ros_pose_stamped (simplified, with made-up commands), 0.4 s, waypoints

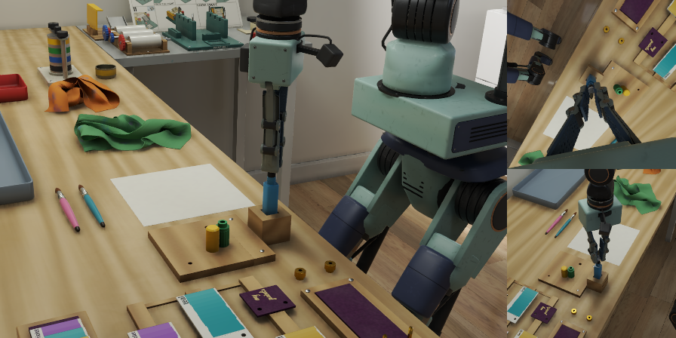R 448 145 137, 0 0 -100, 71 70 0, 12. Camera 963 935 520, -48 -78 -39, -86 51 4
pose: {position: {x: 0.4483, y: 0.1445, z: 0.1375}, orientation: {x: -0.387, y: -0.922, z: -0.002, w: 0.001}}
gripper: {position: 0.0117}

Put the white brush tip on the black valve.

pose: {position: {x: 0.4483, y: 0.1445, z: 0.1335}, orientation: {x: -0.387, y: -0.922, z: -0.003, w: 0.001}}
gripper: {position: 0.0082}
